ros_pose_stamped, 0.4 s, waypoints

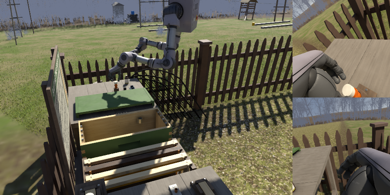R 498 -37 127, -19 68 -71, 92 37 11, 48, tips 15 15 124, 23 79 125, 5 78 125, -11 40 66, -27 37 60. L 433 388 113, 0 0 -100, -99 -17 0, 35, tips 15 -22 125, 23 -72 126, 5 -72 125, -11 -40 66, -27 -38 59. Base. Camera -385 1759 783, 33 -82 -47, -93 -37 -1
right_pose: {position: {x: 0.4983, y: -0.0370, z: 0.1272}, orientation: {x: -0.499, y: -0.778, z: -0.252, w: 0.286}}
right_gripper: {position: 0.0482}
right_thumb: {thumb_x: 0.0152, thumb_y: 0.0153, thumb_z: 0.1240}
right_index: {index_x: 0.0234, index_y: 0.0789, index_z: 0.1250}
right_middle: {middle_x: 0.0050, middle_y: 0.0781, middle_z: 0.1250}
right_ring: {ring_x: -0.0113, ring_y: 0.0402, ring_z: 0.0662}
right_little: {little_x: -0.0270, little_y: 0.0375, little_z: 0.0595}
left_pose: {position: {x: 0.4328, y: 0.3876, z: 0.1126}, orientation: {x: -0.763, y: 0.646, z: 0.002, w: 0.001}}
left_gripper: {position: 0.0348}
left_thumb: {thumb_x: 0.0150, thumb_y: -0.0220, thumb_z: 0.1248}
left_index: {index_x: 0.0227, index_y: -0.0715, index_z: 0.1258}
left_middle: {middle_x: 0.0050, middle_y: -0.0721, middle_z: 0.1252}
left_ring: {ring_x: -0.0113, ring_y: -0.0401, ring_z: 0.0659}
left_little: {little_x: -0.0271, little_y: -0.0379, little_z: 0.0592}
base: {forward: 0.0000, left: 0.0000, turn_left: 0.000}

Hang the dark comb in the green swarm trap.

right_pose: {position: {x: 0.4982, y: -0.0372, z: 0.1270}, orientation: {x: -0.499, y: -0.778, z: -0.252, w: 0.286}}
right_gripper: {position: 0.0480}
right_thumb: {thumb_x: 0.0153, thumb_y: 0.0147, thumb_z: 0.1241}
right_index: {index_x: 0.0235, index_y: 0.0787, index_z: 0.1248}
right_middle: {middle_x: 0.0050, middle_y: 0.0785, middle_z: 0.1249}
right_ring: {ring_x: -0.0114, ring_y: 0.0403, ring_z: 0.0661}
right_little: {little_x: -0.0273, little_y: 0.0374, little_z: 0.0598}
left_pose: {position: {x: 0.4324, y: 0.3854, z: 0.0943}, orientation: {x: -0.763, y: 0.646, z: 0.002, w: 0.000}}
left_gripper: {position: 0.0213}
left_thumb: {thumb_x: 0.0150, thumb_y: -0.0300, thumb_z: 0.1242}
left_index: {index_x: 0.0215, index_y: -0.0634, index_z: 0.1253}
left_middle: {middle_x: 0.0050, middle_y: -0.0662, middle_z: 0.1252}
left_ring: {ring_x: -0.0117, ring_y: -0.0402, ring_z: 0.0653}
left_little: {little_x: -0.0267, little_y: -0.0379, little_z: 0.0593}
base: {forward: 0.0000, left: -0.0001, turn_left: 0.000}
